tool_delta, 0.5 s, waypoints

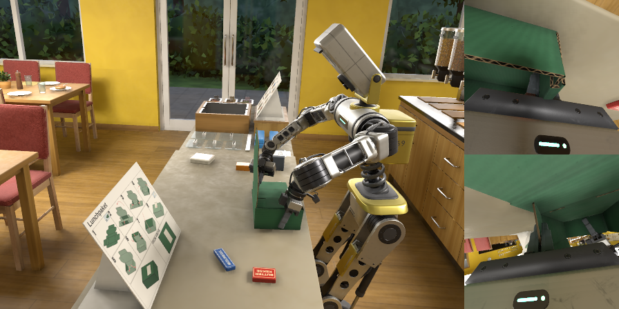R 124 718 1581, -31 57 -76, 93 1 -37, 2. L 202 739 1291, -33 94 0, -1 0 -100, 9. Base. Camera 762, 1 34 94, 100 -3 0

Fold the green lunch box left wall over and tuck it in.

R502501503499501501498 L505501517500499498510 B501500500
